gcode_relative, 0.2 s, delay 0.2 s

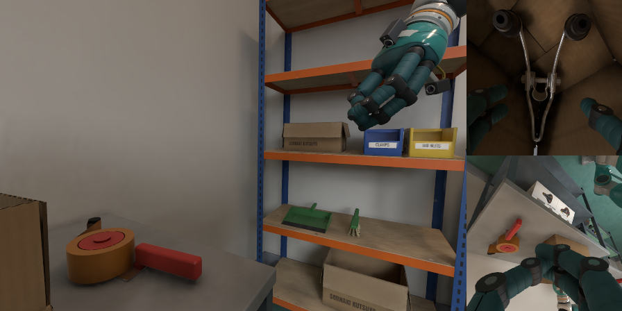R 378 -345 270, 14 62 -77, -97 24 1, 0, tips 0 1 142, 12 -1 144, -12 -1 144. L 430 124 113, -3 -33 -94, 100 -5 -1, 79, tips 0 49 146, 12 -48 147, -12 -48 147. Base. Camera 186 -43 246, 88 -47 -9, -47 -88 0

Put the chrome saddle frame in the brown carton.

T2 G91 G1 X-1.5 Y-8.1 Z-23.0 A-0.4 B0.2 C-0.5 S80.1
